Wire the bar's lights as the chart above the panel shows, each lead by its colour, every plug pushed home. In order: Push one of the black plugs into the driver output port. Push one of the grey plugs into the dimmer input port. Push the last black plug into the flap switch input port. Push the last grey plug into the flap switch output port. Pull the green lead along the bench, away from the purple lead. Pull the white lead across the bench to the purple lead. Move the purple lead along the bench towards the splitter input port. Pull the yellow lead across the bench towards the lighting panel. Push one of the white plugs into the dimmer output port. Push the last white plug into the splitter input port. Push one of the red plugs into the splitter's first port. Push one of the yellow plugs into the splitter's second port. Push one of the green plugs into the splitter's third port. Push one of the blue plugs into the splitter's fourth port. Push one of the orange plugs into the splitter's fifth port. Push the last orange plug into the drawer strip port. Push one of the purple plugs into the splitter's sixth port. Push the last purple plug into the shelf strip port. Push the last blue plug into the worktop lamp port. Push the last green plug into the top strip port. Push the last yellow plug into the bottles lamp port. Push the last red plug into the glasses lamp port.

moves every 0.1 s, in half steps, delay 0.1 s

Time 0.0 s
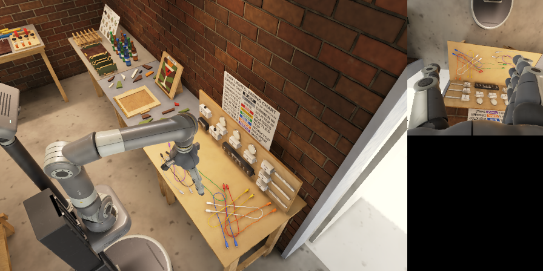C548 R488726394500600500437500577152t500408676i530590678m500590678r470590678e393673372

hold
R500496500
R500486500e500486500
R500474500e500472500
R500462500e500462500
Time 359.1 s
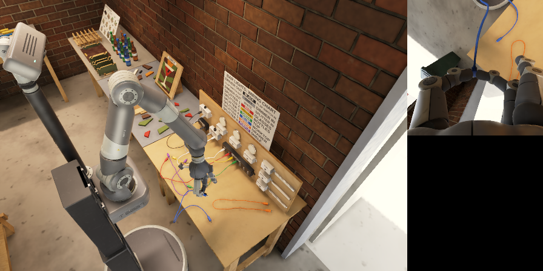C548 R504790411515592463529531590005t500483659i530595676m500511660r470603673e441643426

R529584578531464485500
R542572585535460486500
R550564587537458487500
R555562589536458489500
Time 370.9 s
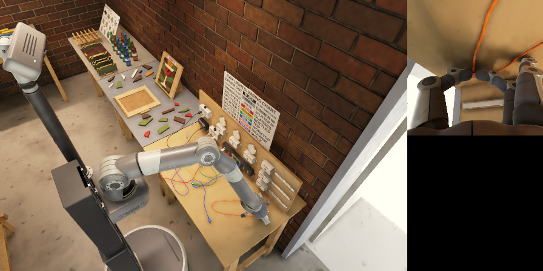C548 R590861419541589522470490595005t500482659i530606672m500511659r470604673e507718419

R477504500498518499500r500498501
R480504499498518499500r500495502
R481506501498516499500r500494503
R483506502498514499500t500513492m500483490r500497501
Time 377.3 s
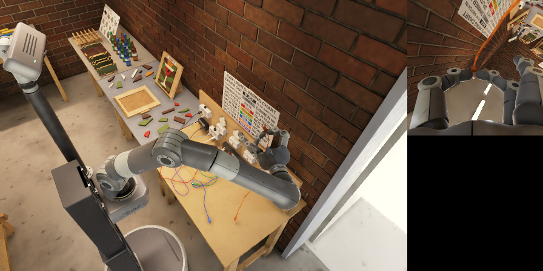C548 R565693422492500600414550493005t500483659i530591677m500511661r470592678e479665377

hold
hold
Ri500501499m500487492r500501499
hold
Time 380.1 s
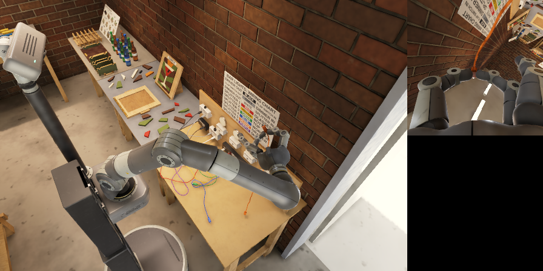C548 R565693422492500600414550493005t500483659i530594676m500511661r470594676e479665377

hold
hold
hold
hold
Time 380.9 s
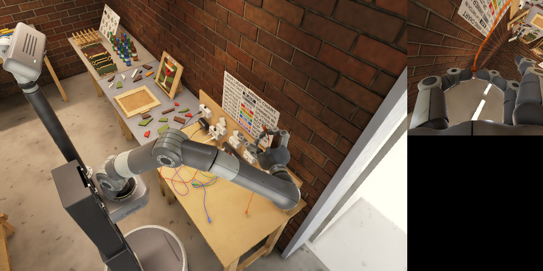C548 R565693422492500600414550493005t500483659i530594676m500511661r470594676e479665377

hold
hold
hold
hold
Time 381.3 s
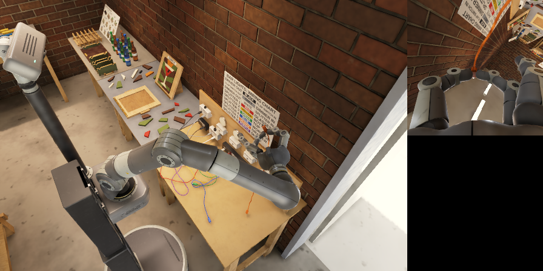C548 R565693422492500600414550493005t500483659i530594676m500511661r470594676e479665377

hold
hold
R506522491497506503500
R513548481494514507500
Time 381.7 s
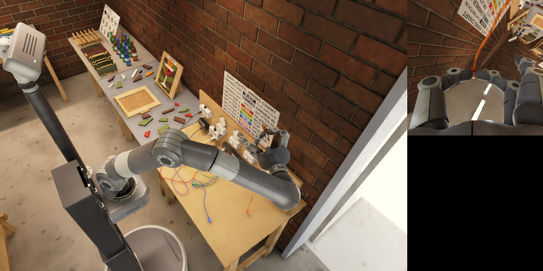C548 R566694422493500600414550494005t500483659i530594676m500511661r470594676e479665378

R518576470493520511500
R520598464490526514500t500510494i500501500m500485491r500501500
R504614468484532521500t500509494m500486491e501490537
R485616479479536524500t500511493m500483489
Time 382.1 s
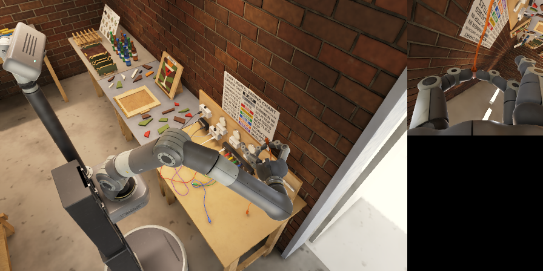C548 R570713415509506599409541506005t500483659i530595676m500511661r470595676e481665382

R458610493472536528500t500512492m500481488
R439606503469534533500t500514491m500479486
R433602510468532535500t500516490m500476484
R433604511468528537500t500517489m500474482
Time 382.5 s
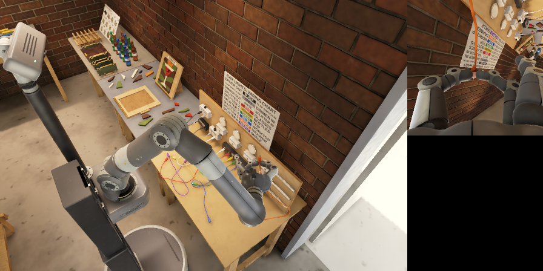C548 R561738413531529591406523524005t500483659i530595676m500511661r470595676e473656396

R435604512469526539500
R435604512471524540500
R435604512473522540500m500475482
R437604512475520541500e491502558
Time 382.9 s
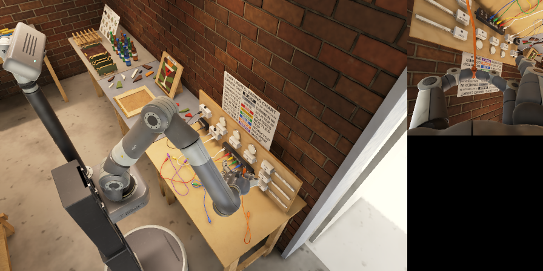C548 R546762415535556575408503540005t500483659i530595676m500510660r470595676e468652408

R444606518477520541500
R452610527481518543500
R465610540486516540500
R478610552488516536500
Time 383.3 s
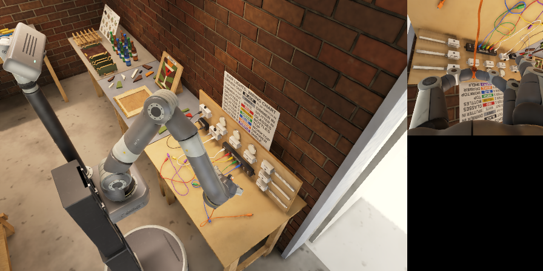C548 R534786420524575561418482554004t500482660i530595676m500510660r470595676e472658419

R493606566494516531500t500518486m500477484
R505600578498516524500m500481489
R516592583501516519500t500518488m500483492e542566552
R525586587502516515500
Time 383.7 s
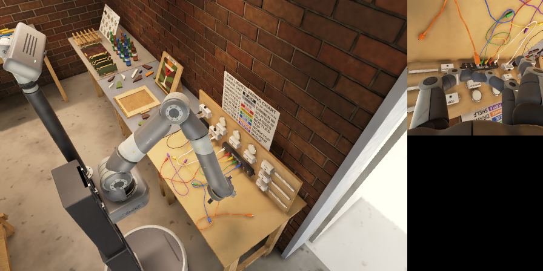C548 R533809435514581557430467564000t500484659i530595676m500502653r470595676e482672430

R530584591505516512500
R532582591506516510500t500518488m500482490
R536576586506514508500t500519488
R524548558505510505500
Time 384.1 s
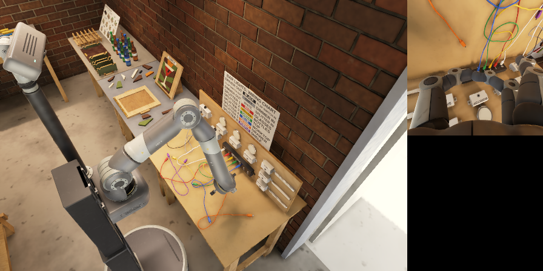C548 R539828454512581558442458570000t500484660i530595676m500502655r470595676e490687438

R511516521504504501500t500516490i500492503m500485493r500492503
R504498501t500512492i500491504m500490496r500491504
Rt500508494i500491503m500496499r500491503
Rt500504496i500491503m500501502r500491503
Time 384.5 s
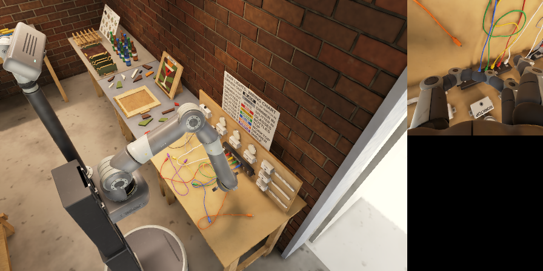C548 R541832459512580559445456571000t500485660i530588679m500503656r470588679e491690438

R499500502500500500500t500503496i500499500m500503503r500499500
Rt500500497i500511496m500507504r500511496
R501500498t500493498i500523490m500514503r500523490
Rt500489500i500535481m500518502r500535481
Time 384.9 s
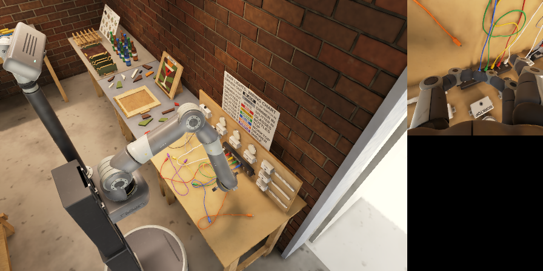C548 R541832459512580559445456571000t500485658i530590678m500508659r470590678e491690438

Rt500490500i500522487r500522487
Rt500494500i500516489r500516489
Rt500498500i500509492r500509492
Rm500501500
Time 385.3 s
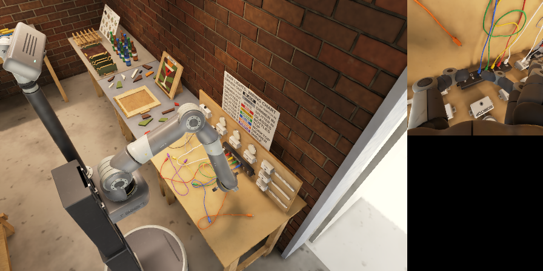C548 R541832459512580559445456571025t500475658i530620661m500524660r470621661e491690438

R500502500498498499500i500503497m500499500r500503497
R501510498495490497500t500501500
R501522496492482492500
R502532494488474489500i500505496r500505496
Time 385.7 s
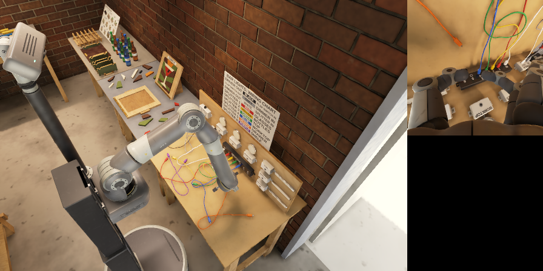C548 R541834459511581558440459569025t500475658i530621660m500523660r470621660e492692440

R502540494485470486500
R502542494484468483500i500503497r500503497
R500542494486466482500
R500540492486466482500
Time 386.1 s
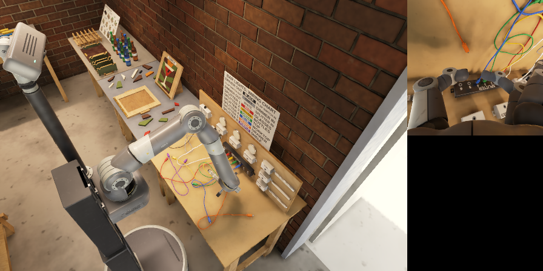C548 R542843457507586551421474556024t500475658i530625657m500523660r470625657e492699446

R500540492489468480500
R500534494492474483500
R501526496493480488500
R501512498496490493500
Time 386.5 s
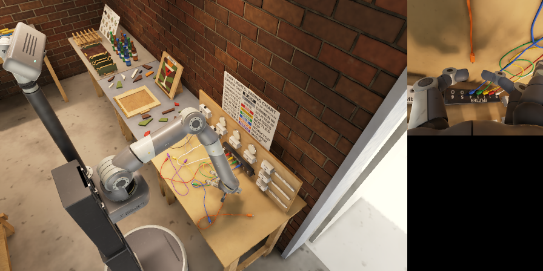C548 R542851456507588546408488538024t500475658i530625656m500523660r470625656e492706450

R499504498
hold
R500500500
hold
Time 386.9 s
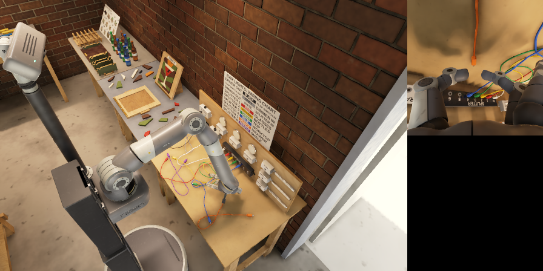C548 R542852455508589545407490535024t500475658i530625656m500523660r470625656e492706450

hold
R500516506500502500500
R501530511502504499500
R501536511
R502534507e504534507
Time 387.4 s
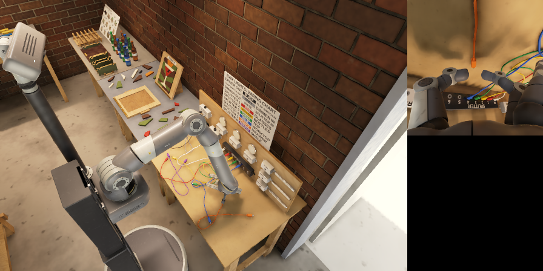C548 R542856457509588546408490537024t500475658i530625656m500523660r470625656e493711450

R501530504
R499524502
R500512500
hold
